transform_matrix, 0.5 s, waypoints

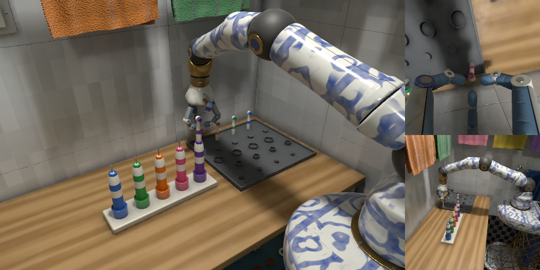R 702 -15 88, 7 -1 -100, 72 70 4, 30, tips 0 -23 133, 20 11 132, -20 11 133. Base. Camera -53 477 567, 72 -48 -50, -56 -83 -2
matrix: -0.694 0.717 0.067 0.702 0.718 0.696 -0.006 -0.015 -0.051 0.044 -0.998 0.088; gripper: 0.030; thumb: 0.000 -0.023 0.133; index: 0.020 0.011 0.132; middle: -0.020 0.011 0.133
base: 0.000 0.000 0.000

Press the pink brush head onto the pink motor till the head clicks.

matrix: -0.694 0.717 0.067 0.701 0.718 0.696 -0.006 -0.015 -0.051 0.043 -0.998 0.018; index: 0.020 0.011 0.133; middle: -0.020 0.012 0.133
